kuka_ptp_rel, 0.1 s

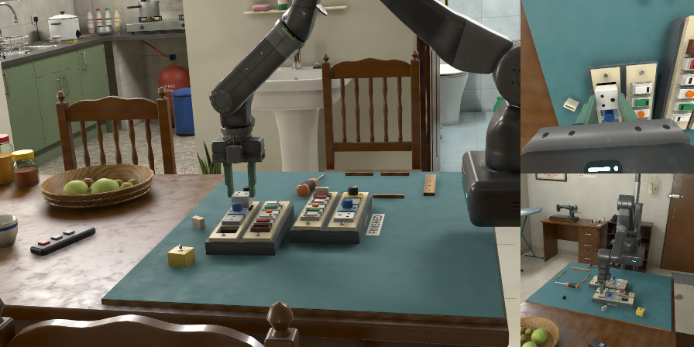R joints 2 62 69 0 48 88, 655 -86 88, 0 0 -100, -100 1 0, 39. Torso joints 526. Base. Camera 270 1503 573, 20 -94 -26, -98 -19 -7

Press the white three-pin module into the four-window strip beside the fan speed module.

PTP_REL {A1 0.01, A2 0.33, A3 -0.01, A4 0.00, A5 -0.32, A6 -0.01}
GRIP(28.9)
